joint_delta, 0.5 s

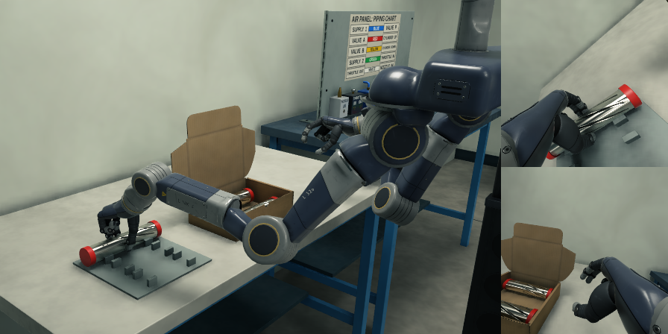R joints -29 28 71 114 38 -89 -25, 514 -232 187, 44 53 -73, 88 -11 46, 46, tips 15 16 124, 23 77 125, 6 77 125, -10 40 66, -22 39 59. L joints 37 48 -34 57 32 -55 -11, 670 369 31, 10 0 -99, -99 0 -10, 34, tips 15 -21 124, 23 -70 125, 6 -70 126, -10 -40 59, -21 -40 54. Torso joints 542. Base. Camera -277 1097 610, 58 -75 -31, -78 -62 4

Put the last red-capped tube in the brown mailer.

R501500500502501498501501t500500500i500501500m500500500r500500500l500500499 L514518483538506461527485t503466488i498515495m499517494r500499498l500498497 B500500500
